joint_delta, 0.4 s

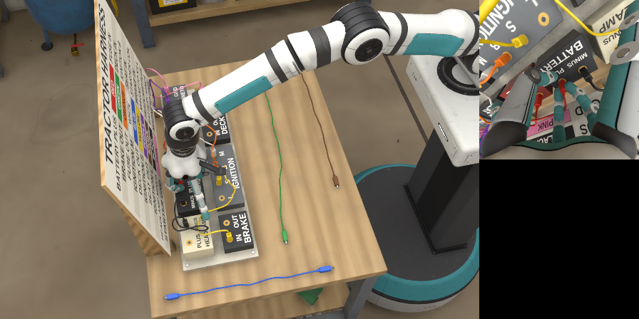R joints -6 62 51 0 61 7, 801 80 90, 10 0 -99, 99 0 10, 20, tips 0 -18 147, 113 -37 129, 11 14 147, -11 14 147, -113 -36 129. Torso joints 745. Base. Camera 731 747 1171, -6 -55 -84, -98 18 -5

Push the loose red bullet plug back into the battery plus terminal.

R500509493501505499496t500500500i501500500m480496491r521499492l500500500
